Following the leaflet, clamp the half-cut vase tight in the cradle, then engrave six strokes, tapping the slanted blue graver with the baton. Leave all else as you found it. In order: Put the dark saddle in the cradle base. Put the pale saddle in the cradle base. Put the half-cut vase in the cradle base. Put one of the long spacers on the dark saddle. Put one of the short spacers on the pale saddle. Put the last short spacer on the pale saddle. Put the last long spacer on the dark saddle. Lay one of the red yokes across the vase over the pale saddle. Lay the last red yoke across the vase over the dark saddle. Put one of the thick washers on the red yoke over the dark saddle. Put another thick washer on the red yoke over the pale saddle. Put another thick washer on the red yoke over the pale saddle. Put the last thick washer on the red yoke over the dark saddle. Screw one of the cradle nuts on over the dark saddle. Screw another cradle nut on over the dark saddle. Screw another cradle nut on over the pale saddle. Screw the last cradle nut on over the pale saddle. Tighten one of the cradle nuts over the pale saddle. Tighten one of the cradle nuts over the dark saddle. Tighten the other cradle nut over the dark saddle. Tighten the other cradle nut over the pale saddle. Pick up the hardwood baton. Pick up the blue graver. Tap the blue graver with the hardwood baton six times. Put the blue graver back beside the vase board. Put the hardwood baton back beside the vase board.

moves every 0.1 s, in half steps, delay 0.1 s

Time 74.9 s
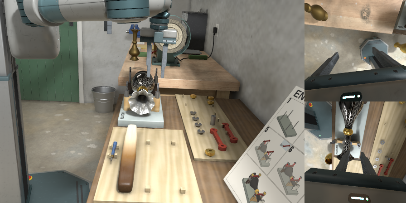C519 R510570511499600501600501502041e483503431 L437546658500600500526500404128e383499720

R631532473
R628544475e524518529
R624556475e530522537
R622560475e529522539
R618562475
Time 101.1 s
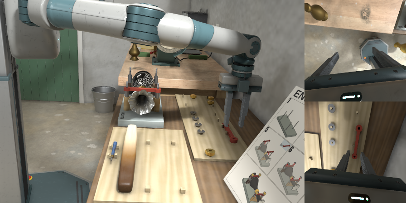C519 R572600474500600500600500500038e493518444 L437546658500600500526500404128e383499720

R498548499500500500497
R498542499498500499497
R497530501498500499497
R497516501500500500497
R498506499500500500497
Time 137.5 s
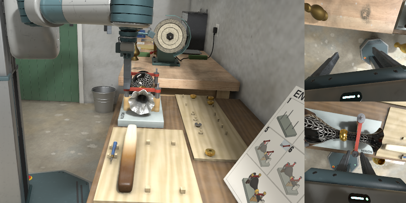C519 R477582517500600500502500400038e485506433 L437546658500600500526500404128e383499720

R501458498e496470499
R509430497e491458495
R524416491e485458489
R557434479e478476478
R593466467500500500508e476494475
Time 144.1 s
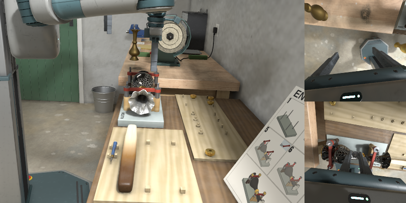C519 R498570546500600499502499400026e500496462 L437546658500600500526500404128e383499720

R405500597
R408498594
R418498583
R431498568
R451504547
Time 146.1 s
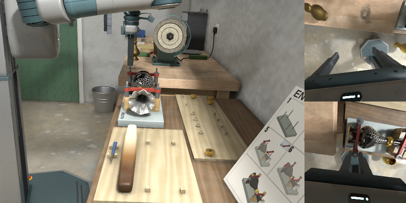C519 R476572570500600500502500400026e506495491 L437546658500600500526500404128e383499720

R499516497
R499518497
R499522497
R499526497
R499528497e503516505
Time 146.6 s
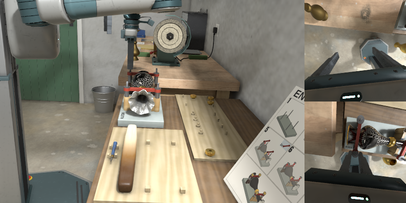C519 R476576570500600500502500400026e507498491 L437546658500600500526500404128e383499720

R499520497
hold
hold
hold
R499498497500500500505
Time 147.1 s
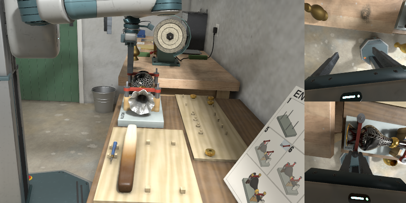C519 R476580570500600500502500400026e507499492 L437546658500600500526500404128e383498720

hold
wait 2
R499496497
R499478497
R501456498
R508438501501496498500
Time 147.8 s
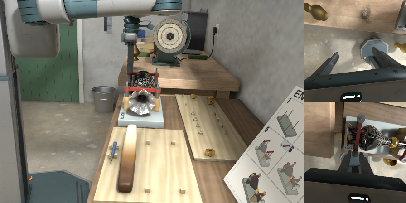C519 R476578570500600500502500400031e507498491 L437546658500600500526500404128e383498720

R521434501501490498500
R549454504500478500500
R578478507500466500519
R596498508500458500500
R604504511500454500500
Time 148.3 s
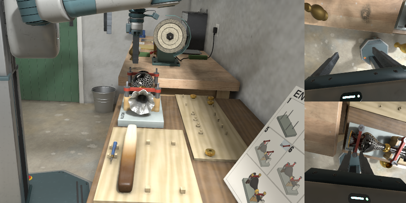C519 R486568571500600500517500401050e506495488 L437546658500600500526500404128e383498720

R606506511500454500500
R606506511501452498500e502516507
R606508511501452498500e503516511
R606510511501452498500e503516516
R601518512501454498500
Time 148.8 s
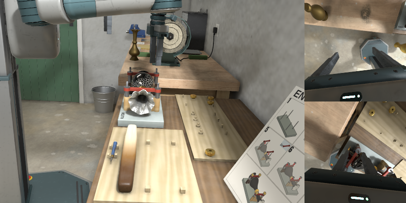C519 R509570574499600500550500413050e507498489 L437546658500600500526500404128e383499720

R597530511501454498500
R591546511501452498500
R585558509503452497500
R584564508503452497500
R582568508501452496500
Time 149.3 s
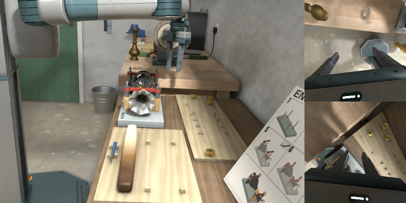C519 R531580577499600500579501439050e508506495 L437546658500600500526500404128e383498720

R580568507501454498500
R577566510501454498500
R571560508501458498500
R565552509501462496500
R551538504501472496500
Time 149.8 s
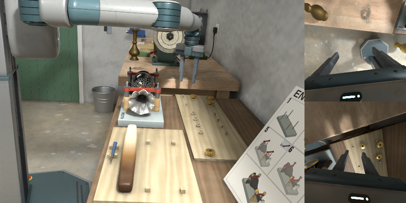C519 R546593578499600500594501465050e508515504 L437546658500600500526500404128e383498720

R537526504501480496500
R521514501
hold
hold
hold
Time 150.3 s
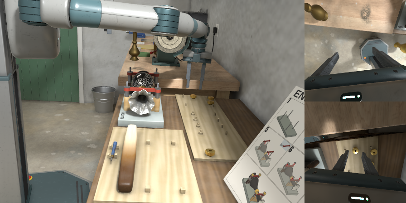C519 R552598579500600500597500476050e507518507 L437546658500600500526500404128e383498720

R499498497500500500500
hold
hold
hold
R498514499500500500491
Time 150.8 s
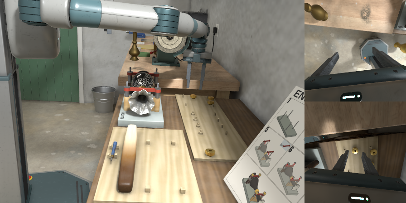C519 R553598579500600500597500476050e507518507 L437546658500600500526500404128e383498720

R498530499
R498548499
R498554499
R499548497
R499534497
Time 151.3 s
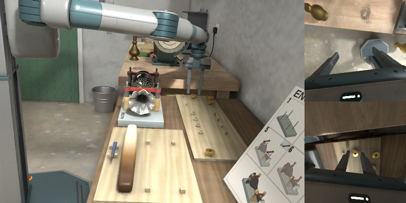C519 R553607580500600500597500476041e507523509 L437546658500600500526500404128e383498720

R499520497
hold
hold
R498498499501500498460
hold
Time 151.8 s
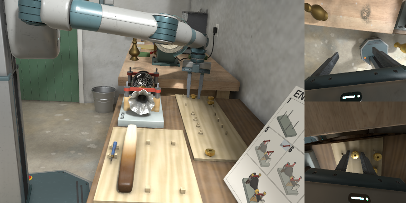C519 R553609580500600500597500476029e507525509 L437546658500600500526500404128e383498720

hold
hold
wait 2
R497478497
R497458497500498500500
R491438495500494500500
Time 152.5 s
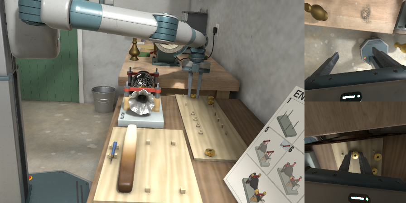C519 R553605580501600500597499477029e507523509 L437546658500600500526500404128e383498720

R481432494499486502500
R469436492499474502500
R459442489499464502500
R451448488502458501500
R447448487502456501500
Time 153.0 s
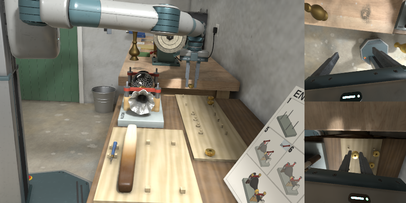C519 R545593578501600500600499499029e508515503 L437546658500600500526500404128e383498720

R446450486499456502500
R446450486499456502500
R447450487499456502500
R447450487499454502500
R447450487500454500500e497466476
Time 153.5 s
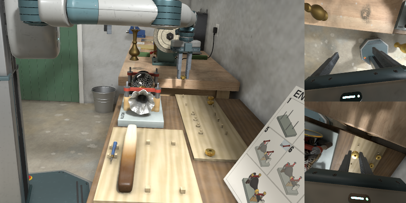C519 R535583576500600500596500529029e508509495 L437546658500600500526500404128e383498720

R447450487500454500500
R447452487500456500500
R446452486499456502500
R446458486499456502500
R446464486499456502500
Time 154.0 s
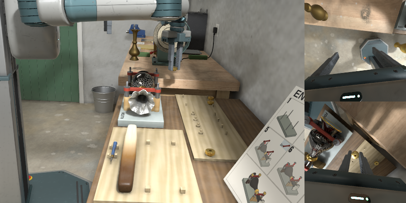C519 R523573574501600500579499562029e507503490 L437546658500600500526500404128e383499720

R441472487499456502500
R435476485499456502500
R432484484500456500500
R434492485500458500500
R447502487500466500500
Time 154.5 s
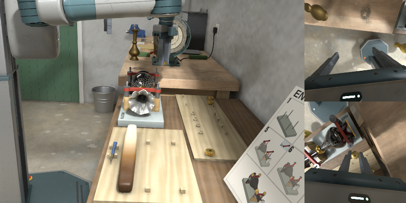C519 R511569571501600500557499582029e506501486 L437546658500600500526500404128e383499720

R463508492499476502500
R478508495
hold
hold
hold
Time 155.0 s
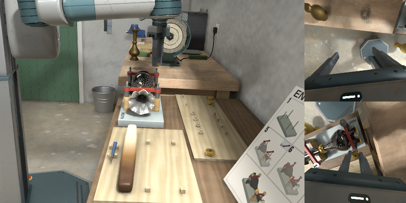C519 R506571570500600500548500588029e506502485 L437546658500600500526500404128e383499720

R497504497
R497510497
R499514496
R499512496
R499514497
R499516497
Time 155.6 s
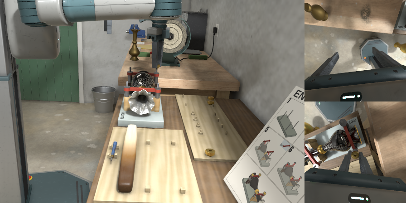C519 R506573570500600500548500588029e507503485 L437546658500600500526500404128e383499720

R499520497
R499520497
R499514497
hold
hold
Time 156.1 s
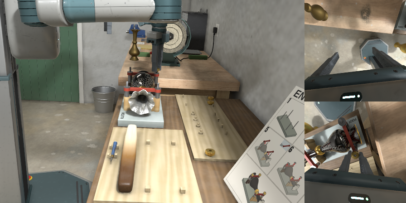C519 R506577570500600500548500588029e507505485 L437546658500600500526500404128e383499720

hold
R499500497500542500500e500492500
R499500497500586500500
R499500497500618500500
R499500497500628500500
